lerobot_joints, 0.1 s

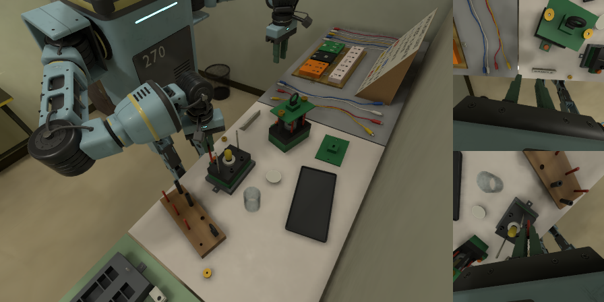R joints 82 42 -80 115 79 -95 110, 390 -169 201, 0 0 -100, -63 -78 0, 6. L joints 89 57 -74 118 90 -100 50, 385 269 282, 1 0 -100, -17 -99 0, 29. Torso joints 517. Base. Camera 766 -492 731, -45 48 -75, 80 60 -10
{"right_j1.pos": 81.6, "right_j2.pos": 41.6, "right_j3.pos": -79.6, "right_j4.pos": 114.6, "right_j5.pos": 79.0, "right_j6.pos": -94.5, "right_j7.pos": 110.4, "right_grip.pos": 6, "left_j1.pos": 88.9, "left_j2.pos": 57.4, "left_j3.pos": -73.9, "left_j4.pos": 118.0, "left_j5.pos": 89.9, "left_j6.pos": -99.7, "left_j7.pos": 50.4, "left_grip.pos": 26, "t1.pos": 517.3, "forward.pos": 0.0, "left.pos": 0.0, "turn_left.pos": 0.0}

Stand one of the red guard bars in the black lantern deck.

{"right_j1.pos": 80.3, "right_j2.pos": 37.5, "right_j3.pos": -82.0, "right_j4.pos": 115.7, "right_j5.pos": 76.8, "right_j6.pos": -93.4, "right_j7.pos": 115.8, "right_grip.pos": 4, "left_j1.pos": 88.9, "left_j2.pos": 57.3, "left_j3.pos": -74.0, "left_j4.pos": 118.0, "left_j5.pos": 89.9, "left_j6.pos": -99.6, "left_j7.pos": 50.5, "left_grip.pos": 26, "t1.pos": 517.5, "forward.pos": 0.0, "left.pos": 0.0, "turn_left.pos": 0.0}
